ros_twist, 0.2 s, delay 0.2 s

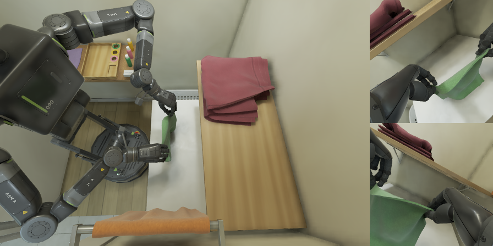R 491 -18 217, 43 37 -82, 81 24 53, 0, tips 17 39 126, 23 51 126, 4 49 126, -13 47 122, -28 49 109. L 444 157 217, 7 -16 -98, -99 -13 -5, 0, tips 15 -45 123, 26 -58 126, 5 -46 121, -10 -43 56, -22 -42 51. Base. Camera 617 -182 987, -10 38 -92, 95 31 3

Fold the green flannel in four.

right_twist: {linear: {x: 0.083, y: 0.030, z: -0.058}, angular: {x: -0.05, y: 0.08, z: 0.00}}
right_gripper: {position: 0.000}
right_thumb: {thumb_x: 0.000, thumb_y: 0.000, thumb_z: 0.000}
right_index: {index_x: 0.000, index_y: 0.000, index_z: 0.000}
right_middle: {middle_x: 0.000, middle_y: 0.000, middle_z: 0.000}
right_ring: {ring_x: 0.000, ring_y: 0.000, ring_z: 0.000}
right_little: {little_x: 0.000, little_y: 0.000, little_z: 0.000}
left_twist: {linear: {x: 0.087, y: 0.029, z: -0.059}, angular: {x: 0.00, y: 0.00, z: 0.00}}
left_gripper: {position: 0.000}
left_thumb: {thumb_x: 0.000, thumb_y: 0.000, thumb_z: 0.000}
left_index: {index_x: 0.000, index_y: 0.000, index_z: 0.000}
left_middle: {middle_x: 0.000, middle_y: 0.000, middle_z: 0.000}
left_ring: {ring_x: 0.000, ring_y: 0.000, ring_z: 0.000}
left_little: {little_x: 0.000, little_y: 0.000, little_z: 0.000}
cmd_vel: {linear: {x: 0.000, y: 0.000}, angular: {z: 0.00}}
